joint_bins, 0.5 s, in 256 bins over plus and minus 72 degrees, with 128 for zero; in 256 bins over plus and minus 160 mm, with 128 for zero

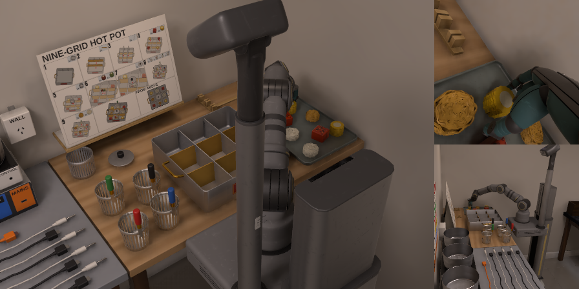R joints 42 58 0 58 -34 36 56, 496 -456 35, 0 0 -100, 26 -97 0, 44, tips 13 1 104, 13 77 105, 5 37 62. Torso joints 519. Base. Camera -649 624 1109, 65 -44 -62, -58 -81 -3

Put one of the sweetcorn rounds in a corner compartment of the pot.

128 128 128 128 128 128 128 103 128 135 128 128 121 128 128 128 128 128 128 128 128
